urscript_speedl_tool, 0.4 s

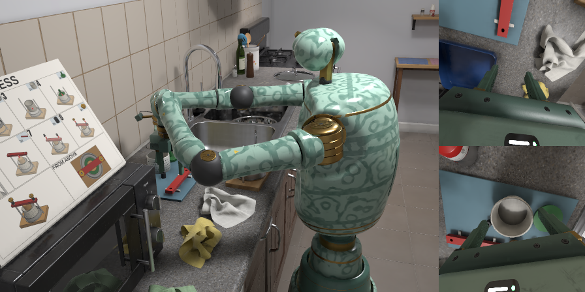R -256 648 1475, -17 99 -2, -11 0 99, 106. L -173 585 1202, -1 100 0, 95 1 -30, 57. Base. Camera 726, -1 39 92, 100 4 0

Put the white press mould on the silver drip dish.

speedl(in_tool([-0.005, 0.000, 0.023, 0.00, 0.00, 0.00]), a=5) # right
rq_move(14) # right
speedl(in_tool([0.000, 0.000, 0.000, 0.00, 0.00, 0.00]), a=5) # left
rq_move(123) # left
set_base([0.000, 0.000, 0.000])
